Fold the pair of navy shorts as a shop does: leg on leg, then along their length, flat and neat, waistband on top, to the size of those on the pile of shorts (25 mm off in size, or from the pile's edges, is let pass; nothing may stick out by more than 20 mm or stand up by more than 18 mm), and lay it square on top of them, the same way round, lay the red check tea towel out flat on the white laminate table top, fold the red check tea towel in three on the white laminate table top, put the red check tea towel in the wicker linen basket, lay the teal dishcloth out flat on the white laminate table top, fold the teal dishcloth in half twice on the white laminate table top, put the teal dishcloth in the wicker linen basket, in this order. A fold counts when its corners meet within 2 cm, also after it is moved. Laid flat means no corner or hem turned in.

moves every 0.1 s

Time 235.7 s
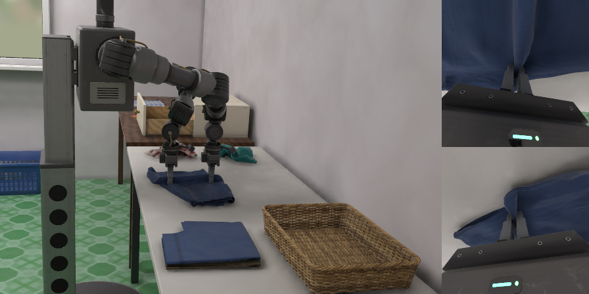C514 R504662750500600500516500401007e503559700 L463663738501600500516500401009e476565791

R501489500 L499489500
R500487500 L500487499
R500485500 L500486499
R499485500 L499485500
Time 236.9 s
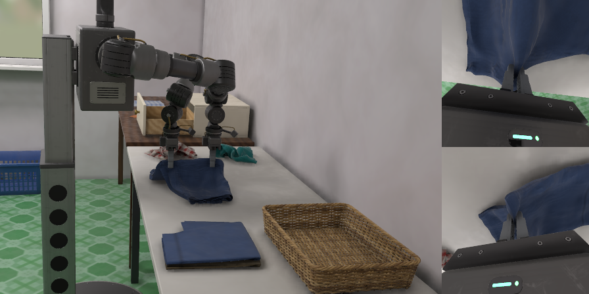C514 R504645750500600500516500401007e508547697 L463645738501600500515500401009e480551790

R499495500 L500496499
L500498499
L499499500
hold
hold
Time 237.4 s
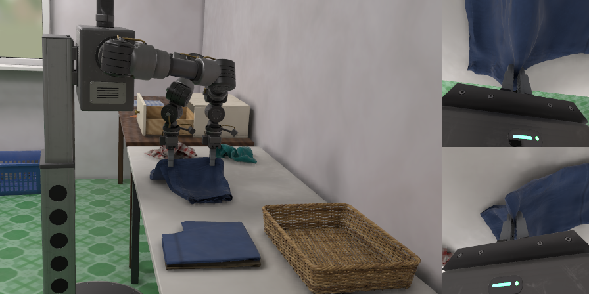C514 R504645750500600500516500401007e508546697 L463645738501600500515500401009e480550790

R500494500 L500494500500499500500e502491498
R500488500500499500500 L500488500e504481497
R500483499500497500500 L500483499500498500500e504477495
R499481499500497500500 L499481499500497501500e503476495
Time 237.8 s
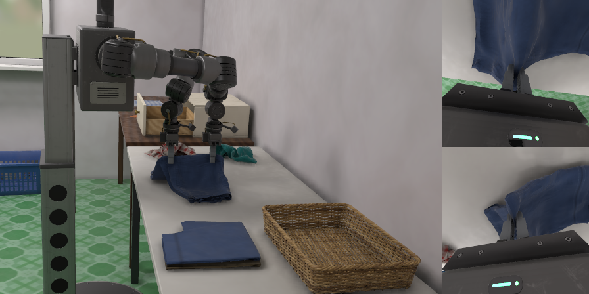C514 R504640750500600500518500402007e509543696 L463640738501600500517500402009e481544789

R500479499500497500500 L499479499500497501500
R500478499500497500500 L500478500500497500500
R500475499500496500500 L500476500500496500500
R499474499500496500500 L500474500500496500500
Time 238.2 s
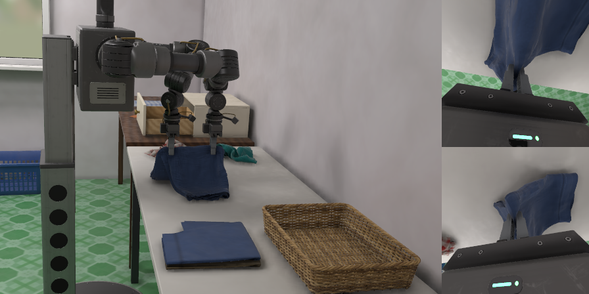C514 R504632750500600500522500402007e510537695 L463632738501600500521500402009e482535789

R500473499500497500500 L499473500500497500500
R500473499500498500500e499469500 L499473500501497500500
R500472499e498468500 L500473500501499501500
R499473499e498475499 L499473500500501501500
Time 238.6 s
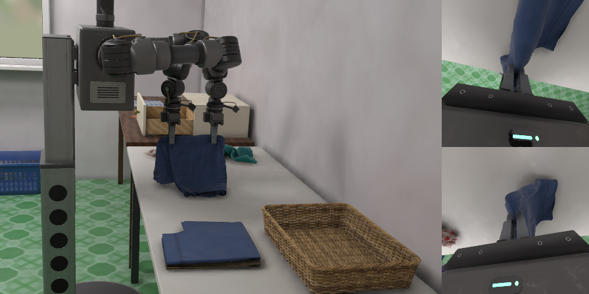C514 R504621749501600500526500403007e510525694 L463621738501600501526500403009e481524789

R500473499500501500500 L499473500
R501473498500502500500e498476497 L500473500500501500500
R501475498e496474498 L500475500500502500500
R500476498500501500500e496477498 L499476500
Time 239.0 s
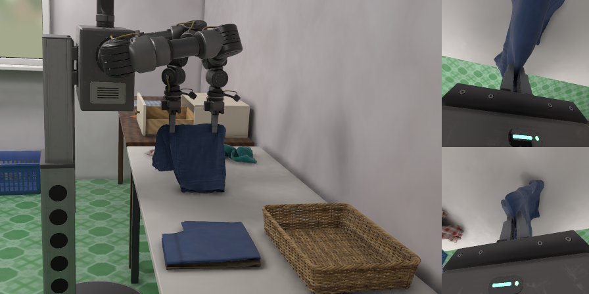C514 R504608749501600500524500403007e509515692 L463608738500600500523500403009e479514791

R499479498500501500500e497483498 L499479501500501500500
R500480499500501500500 L500480501500501500500
R500483499500501500500 L500483500
R501485499500501500500 L500486500500501500500
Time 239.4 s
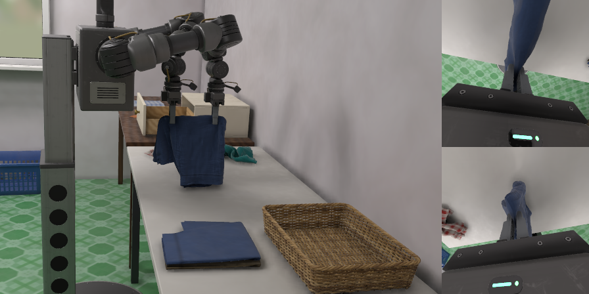C514 R504600748501600500522500403007e508509691 L462600738500600500522500402009e477507792

R500491499 L499492500
hold
R500500500
hold
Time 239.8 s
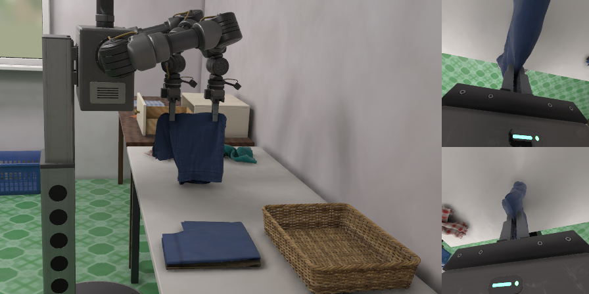C514 R504598748501600500522500402007e508507690 L462598739501600500521500402009e476505792

hold
hold
L500499500
hold
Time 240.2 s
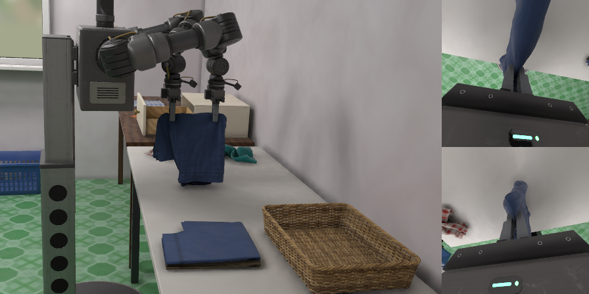C514 R504598748501600500522500402007e508507690 L462598739500600500521500402009e476505793

hold
hold
hold
hold
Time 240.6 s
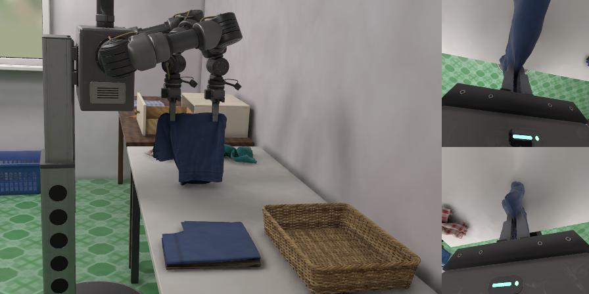C514 R504598748501600500522500402007e508507690 L462598739500600500521500402009e476505793

hold
hold
hold
hold
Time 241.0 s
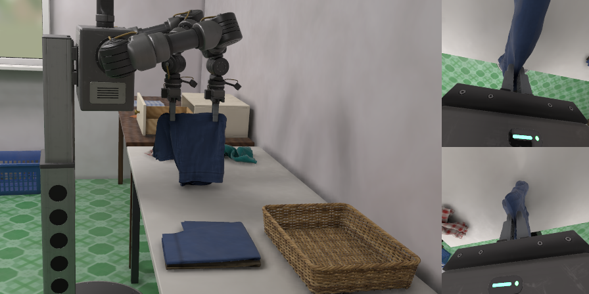C514 R504598748501600500522500402007e508507690 L462598739500600500521500402009e476505793

hold
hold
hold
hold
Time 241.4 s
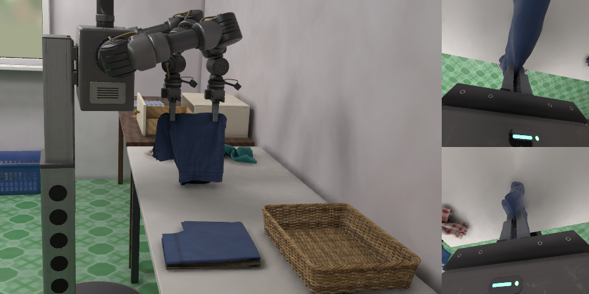C514 R504598748501600500522500402007e508507690 L462598739500600500521500402009e476505793

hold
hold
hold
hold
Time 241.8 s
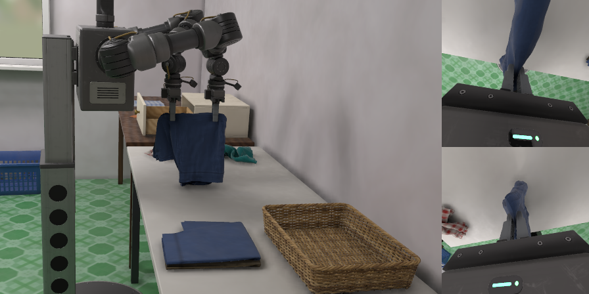C514 R504598748501600500522500402007e508507690 L462598739500600500521500402009e476505793

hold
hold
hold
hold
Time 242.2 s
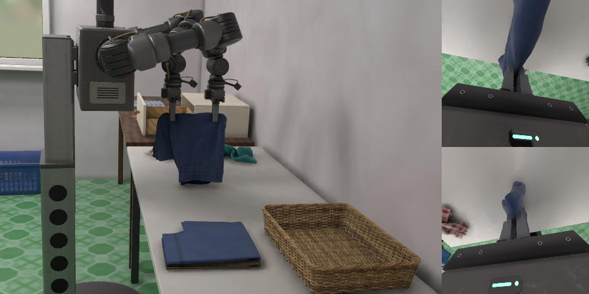C514 R504598748501600500522500402007e508507690 L462598739500600500521500402009e476505793

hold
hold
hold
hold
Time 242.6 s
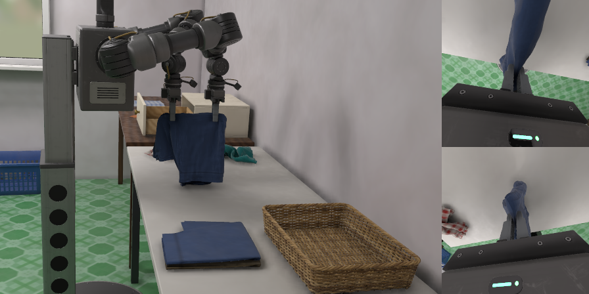C514 R504598748501600500522500402007e508507690 L462598739500600500521500402009e476505793

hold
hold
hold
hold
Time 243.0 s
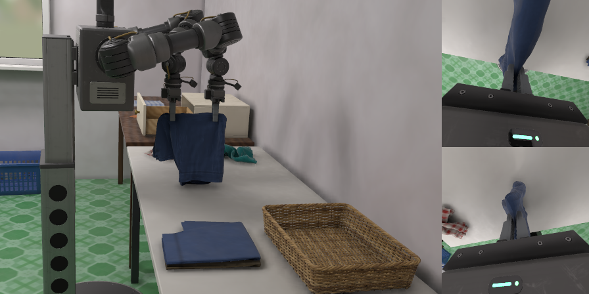C514 R504598748501600500522500402007e508507690 L462598739500600500521500402009e476505793

R500494498500502500500 L499495501500502500500
R501489495500505500500e498487495 L499489502500504500500
R501485494500506500500e496481494 L499485503500506500500
R500484493500507500500e497483493 L498484504500507500500
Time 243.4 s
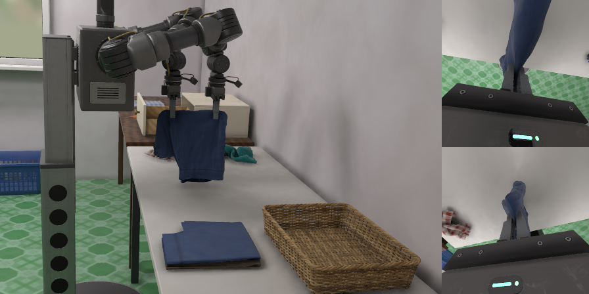C514 R505594746501600500516500401007e508503689 L462594739501600500516500401009e475502794

R500483493500507500500 L499483504500508500500
R501484492500508500500 L500484504501508500500
R501487491500509500500 L500487504500509501500
R501489490499510500500 L500489505500510501500
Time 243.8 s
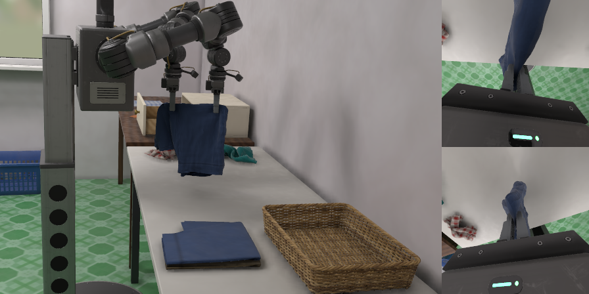C514 R505588744501600500506500400007e508499684 L462588741501600500506500400009e472497797

R500492490499510500500e499490493 L500492506499510500500
R500494491499511501500e497487494 L499494506499511500500
R499494490499512501500 L499495506499512500500
R498495489498512500500 L501495506499512501500
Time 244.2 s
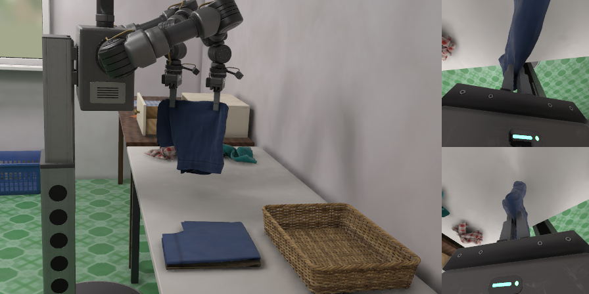C514 R505585739500600499488499401007e507495681 L462585744500600499487499401009e470495802

R498495488498512500500 L502495507499512501500
R498496487498512501500 L502496507498512501500
R497496487498513501500 L502496508498513500500
R496497488498513500500e499493492 L502496508498513500500
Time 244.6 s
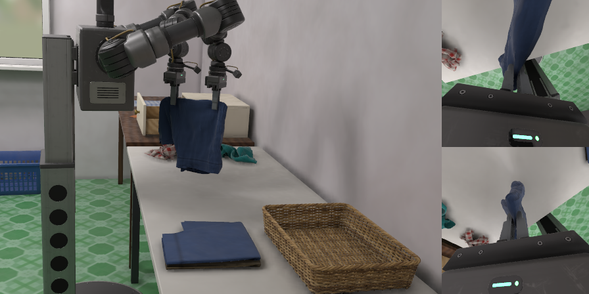C514 R504583734498600496470496405007e508494678 L463583747498600496470496405008e468496808

R496496488498513500500e496488492 L502497507499513501500
R495496488499514501500e498491492 L503497506499513501500
R494497487498514501500 L503497506498514500500
R494498488498513501500 L504497505498514500500e494498510
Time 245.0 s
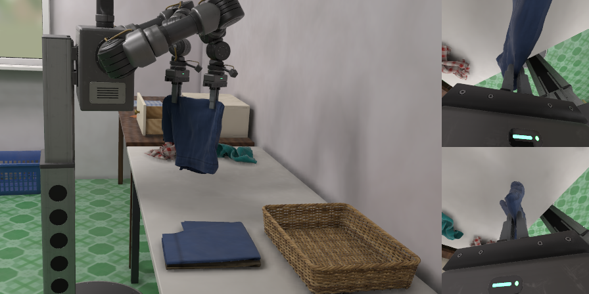C514 R502582728497600494452493413007e508491674 L464582750497600494451494413008e466496813

R494498489498513501500 L504498505499514501500
R494498489498514501500 L504498504499513501500
R493498489499514501500 L503498502498513501500
R492498490499513501500 L503498502499513501500
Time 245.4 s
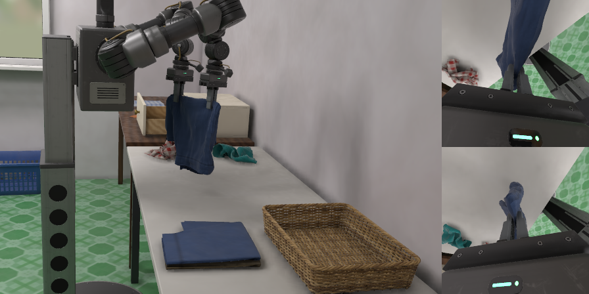C514 R499581724494600493435491424007e509491670 L466581751494600493435491424008e464496816

R491498491499513501500 L504498502499513502500
R491499491498513502500 L504498503499513502500
R491499491499513502500 L504499503499513501497e497493500
R490498491499512502500 L504499503499512501497e495487497
